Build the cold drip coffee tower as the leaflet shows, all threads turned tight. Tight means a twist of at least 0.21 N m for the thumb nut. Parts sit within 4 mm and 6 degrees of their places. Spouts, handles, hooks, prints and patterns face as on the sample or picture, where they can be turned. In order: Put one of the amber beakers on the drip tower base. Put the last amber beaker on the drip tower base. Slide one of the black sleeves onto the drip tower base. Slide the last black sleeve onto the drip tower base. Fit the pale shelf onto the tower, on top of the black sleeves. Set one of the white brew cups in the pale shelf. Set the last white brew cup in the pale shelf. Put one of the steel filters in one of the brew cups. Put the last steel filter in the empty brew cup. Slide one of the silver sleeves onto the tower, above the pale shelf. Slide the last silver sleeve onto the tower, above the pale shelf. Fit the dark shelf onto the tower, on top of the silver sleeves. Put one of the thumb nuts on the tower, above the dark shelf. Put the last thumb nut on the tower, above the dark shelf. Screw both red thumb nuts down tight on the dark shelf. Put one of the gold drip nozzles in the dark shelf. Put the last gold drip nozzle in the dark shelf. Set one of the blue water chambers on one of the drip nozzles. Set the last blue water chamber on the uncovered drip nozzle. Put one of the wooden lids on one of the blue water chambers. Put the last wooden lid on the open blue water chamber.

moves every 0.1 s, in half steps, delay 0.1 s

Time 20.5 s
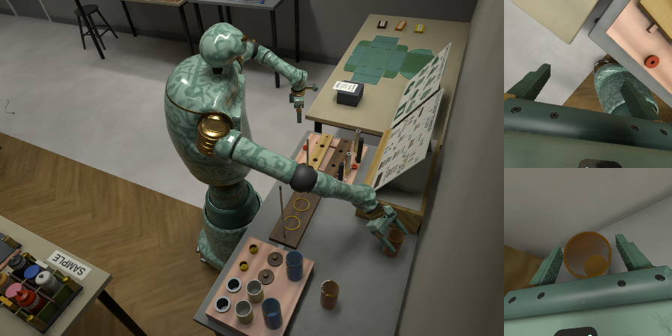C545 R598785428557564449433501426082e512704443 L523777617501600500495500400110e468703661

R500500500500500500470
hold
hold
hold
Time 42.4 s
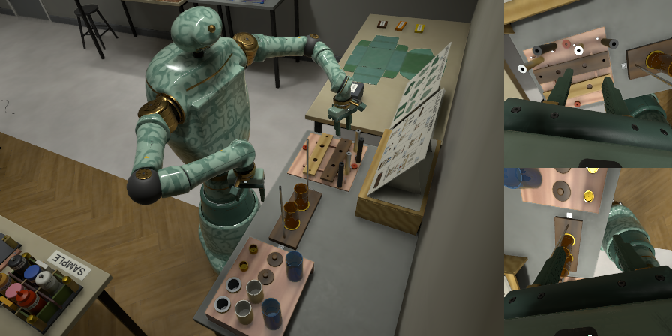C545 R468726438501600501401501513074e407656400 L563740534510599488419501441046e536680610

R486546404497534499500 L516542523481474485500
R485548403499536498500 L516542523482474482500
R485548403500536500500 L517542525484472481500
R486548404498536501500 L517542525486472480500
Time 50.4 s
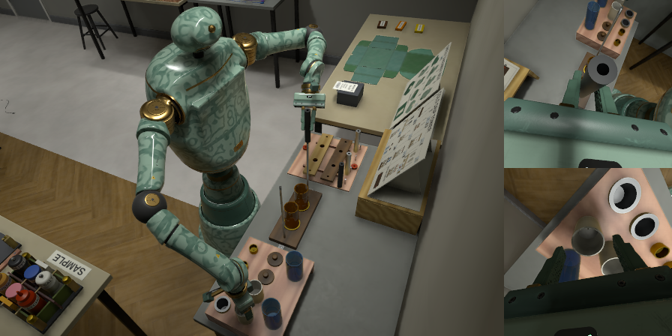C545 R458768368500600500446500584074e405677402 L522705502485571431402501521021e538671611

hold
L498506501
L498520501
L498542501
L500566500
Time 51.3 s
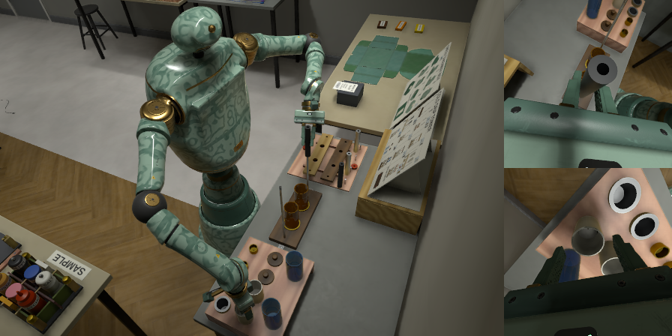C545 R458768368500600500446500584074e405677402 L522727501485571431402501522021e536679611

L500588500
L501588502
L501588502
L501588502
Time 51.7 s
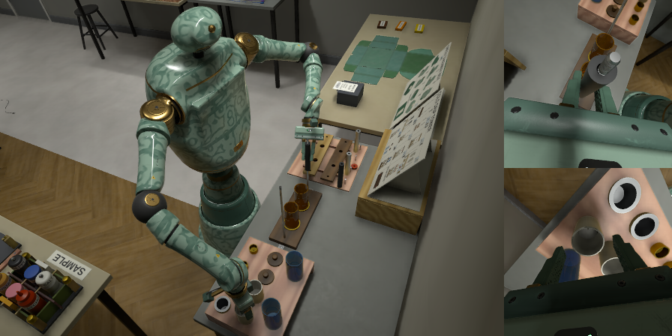C545 R458768368500600500446500584074e405677402 L522749501485571431402500522021e533691609

L498586501
L498586501
L501588502
L501586502
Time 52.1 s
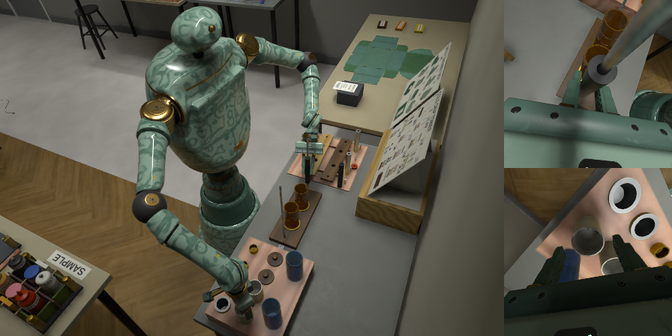C545 R458768368500600500446500584074e405677402 L522766501485571431402500522021e531697606

L501578502e495526471
L501560502
L501538502
L501516502
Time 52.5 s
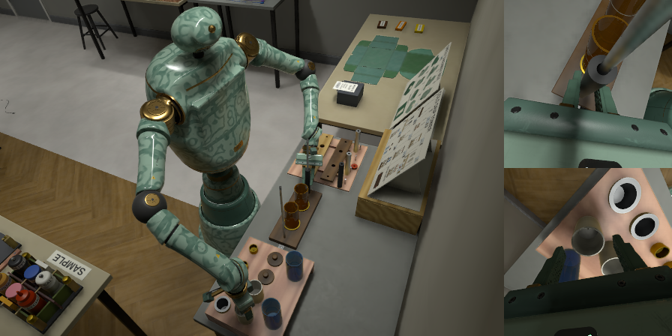C545 R458768368500600500446500584074e405677402 L523782501485571431402500521021e529704600

hold
hold
L500500500501500502517
hold
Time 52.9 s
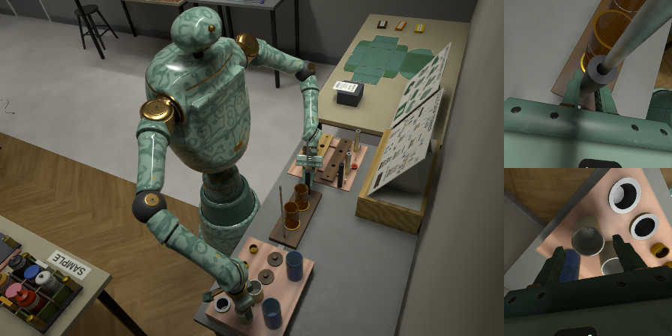C545 R458768368500600500446500584074e405677402 L523783501485571431402500521021e529704599

hold
L500498500
L500494504
L502484513499500498500
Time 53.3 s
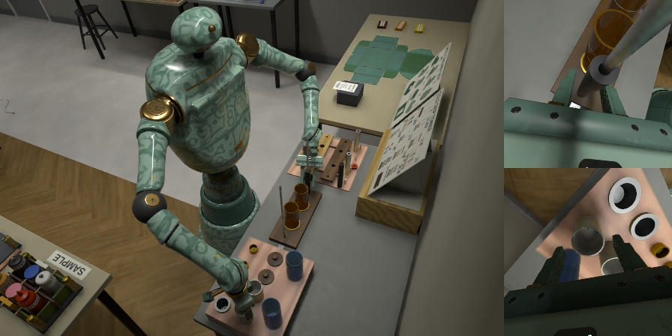C545 R458768368500600500446500584074e405677402 L523783501485571431402500521038e529704599

L506470526
L508456543
L514450551500496500508
L524460544500484500500
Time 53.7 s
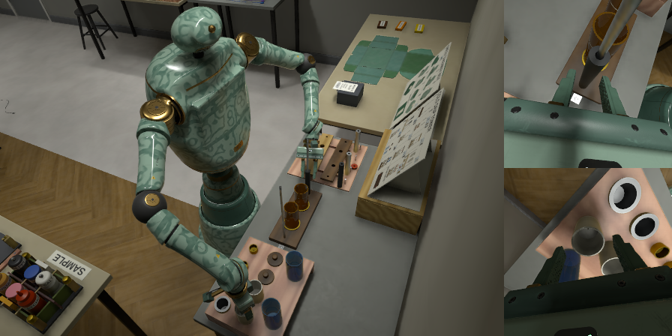C545 R458768368500600500446500584074e405677402 L525774510487571431402501520046e530697609

L532476533500474500500
L539488525500468500500
L544494521498466501500
L546498520498466501500
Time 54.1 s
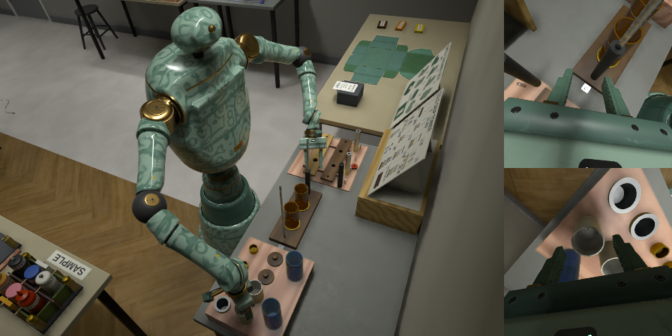C545 R458768368500600500446500584074e405677402 L532771515500571430400501501046e526696616

L546500520500464500500
L546500520500464500500
L547502517500466500500
L548506516499466498500
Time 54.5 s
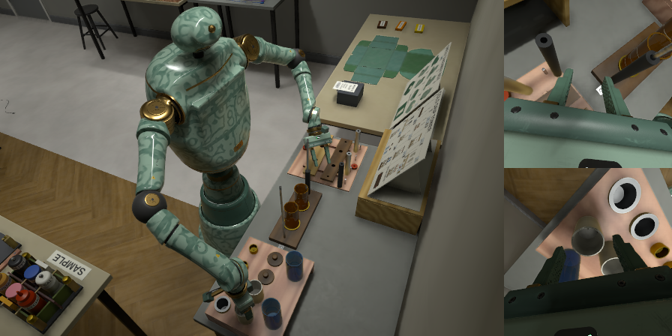C545 R458768368500600500446500584074e405677402 L543771520518571432403500474046e520700621

L547508512499466498500
L545512509500466500500
L541514502500472500500
L530518494500482500500
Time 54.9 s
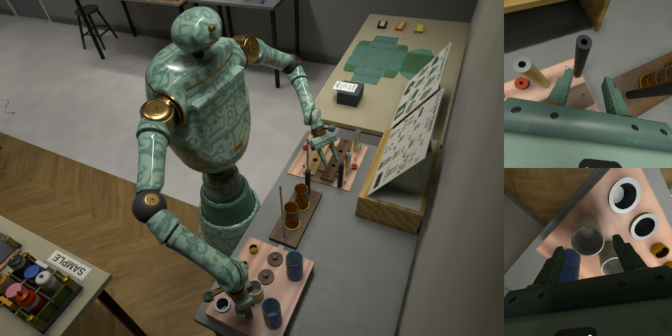C545 R458768368500600500446500584074e405677402 L554773522536570439414500449046e514708620

L516516492500490500500
L506508495
hold
hold
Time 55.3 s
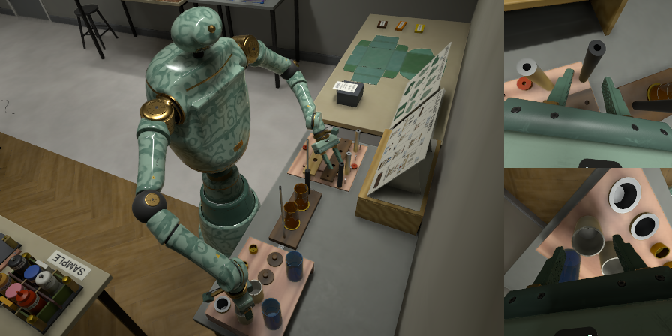C545 R458768368500600500446500584074e405677402 L556776521539570440416500445046e513711618

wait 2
L506510490
L513524478502500499500
L520536468
L524542463
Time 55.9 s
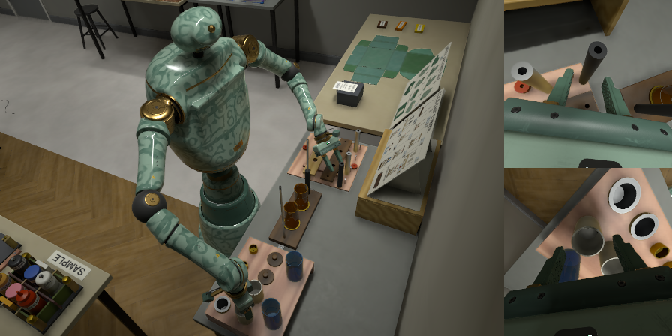C545 R458768368500600500446500584074e405677402 L558778518539571441416500446046e513713614

L519536470
L511520481
L504508491
hold
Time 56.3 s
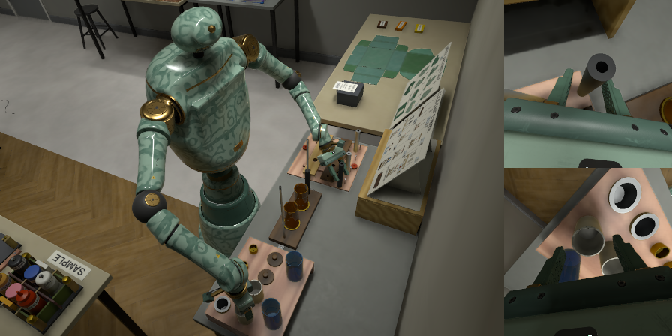C545 R458768368500600500446500584074e405677402 L562786512539571441416500446046e514718605

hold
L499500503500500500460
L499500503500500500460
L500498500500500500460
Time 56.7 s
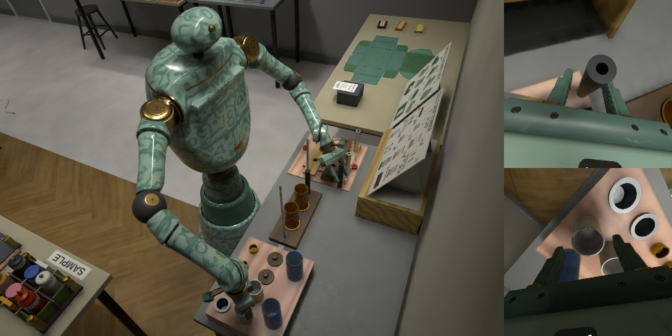C545 R458768368500600500446500584074e405677402 L562786512539571441416501445032e514718605

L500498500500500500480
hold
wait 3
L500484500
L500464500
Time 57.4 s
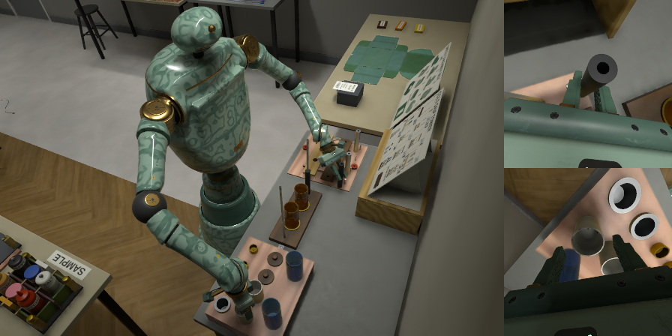C545 R458768368500600500446500584074e405677402 L562786512539571441416501445020e514717605

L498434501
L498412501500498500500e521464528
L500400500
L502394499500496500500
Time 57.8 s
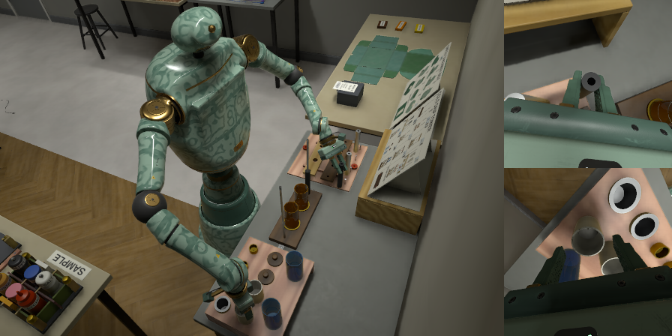C545 R458768368500600500446500584074e405677402 L562773512539571441417501445020e517712609

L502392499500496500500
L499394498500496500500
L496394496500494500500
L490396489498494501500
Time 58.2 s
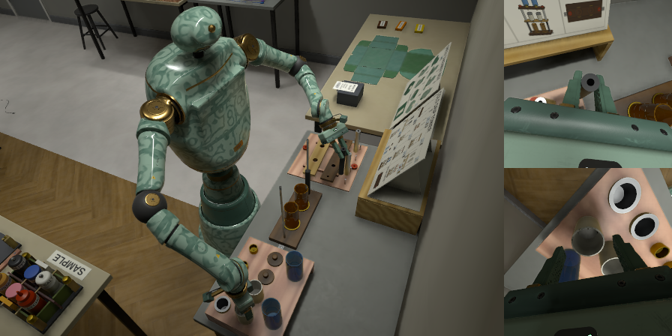C545 R458768368500600500446500584074e405677402 L562750512541571443418501443020e522704613

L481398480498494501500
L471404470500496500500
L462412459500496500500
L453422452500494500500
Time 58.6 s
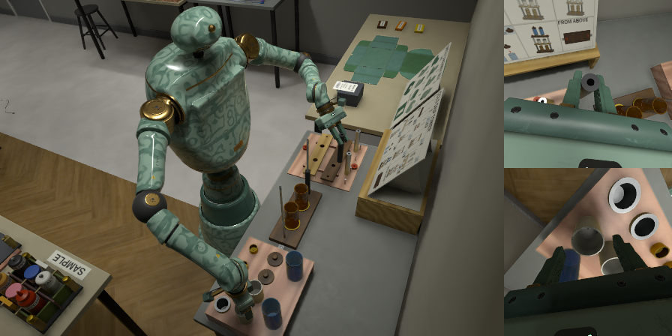C545 R458768368500600500446500584074e405677402 L558728508543571444421501439020e527700610

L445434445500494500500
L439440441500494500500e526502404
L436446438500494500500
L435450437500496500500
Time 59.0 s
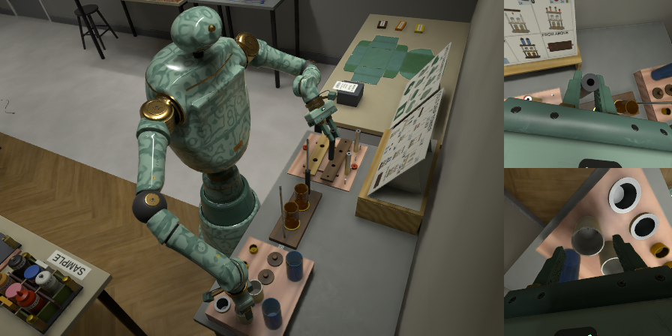C545 R458768368500600500446500584074e405677402 L544711495546571446424501435020e534701586

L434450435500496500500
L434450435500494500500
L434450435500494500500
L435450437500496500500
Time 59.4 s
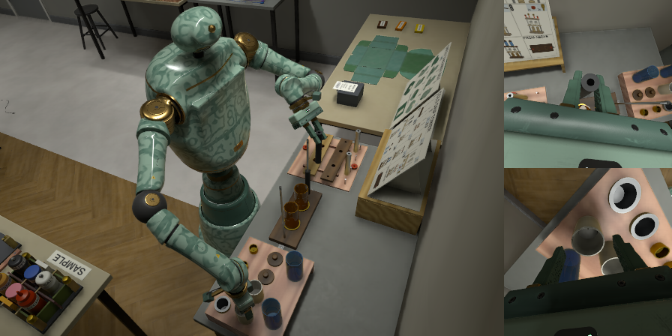C545 R458768368500600500446500584074e405677402 L530701480548571448426501432020e534696560

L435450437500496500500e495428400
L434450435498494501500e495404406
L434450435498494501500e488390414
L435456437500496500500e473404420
